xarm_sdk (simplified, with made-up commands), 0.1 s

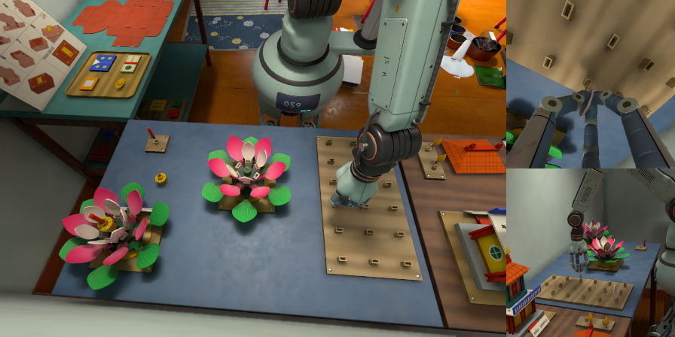R 426 107 68, 0 0 -100, 100 1 0, 2, tips 0 -9 147, 6 5 146, -8 5 146. Base. Camera 687 -99 652, -50 -5 -86, -7 100 -1
arm.set_servo_cartesian([425.9, 107.4, 68.5, 179.9, 0.0, 90.4])
arm.set_gripper_position(11)
arm.move_thumb(0.0, -9.5, 147.0)
arm.move_index(6.4, 4.9, 146.4)
arm.move_middle(-7.7, 5.2, 145.8)
base.move(0.0, 0.0, 0.0)

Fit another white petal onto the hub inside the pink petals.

arm.set_servo_cartesian([426.1, 99.3, 95.7, 180.8, 0.4, 92.9])
arm.set_gripper_position(0)
arm.move_thumb(0.0, 0.2, 141.3)
arm.move_index(-1.7, -1.4, 140.3)
arm.move_middle(1.3, -0.8, 140.4)
base.move(0.0, -0.2, 0.0)
